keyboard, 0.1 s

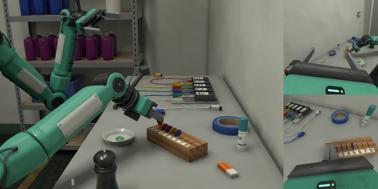R 43 336 894, 65 61 46, 58 0 -81, 0. L -130 69 1210, 80 9 -60, -57 44 -70, 110. Camera 413, -1 28 96, 100 3 0

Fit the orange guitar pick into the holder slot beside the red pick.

R> f1 x1
